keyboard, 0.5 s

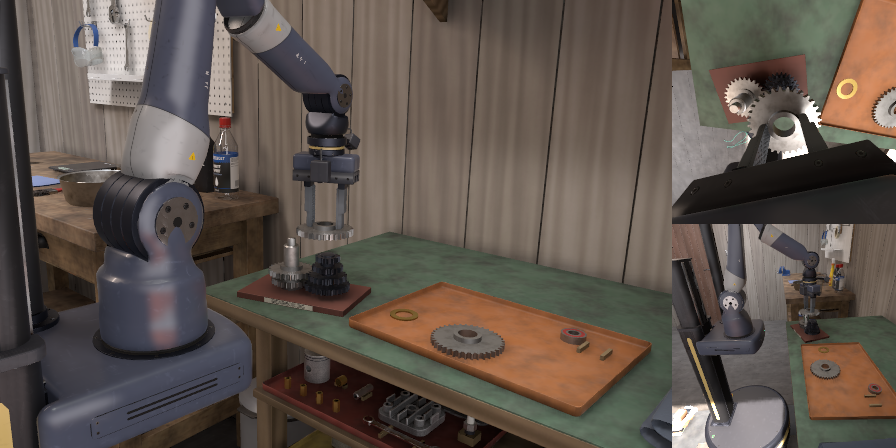R -14 264 1087, 0 100 -1, 96 0 -27, 44. Base. Camera 422, 1 24 97, 100 -2 0

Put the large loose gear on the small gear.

> a57 f8 w46 x11
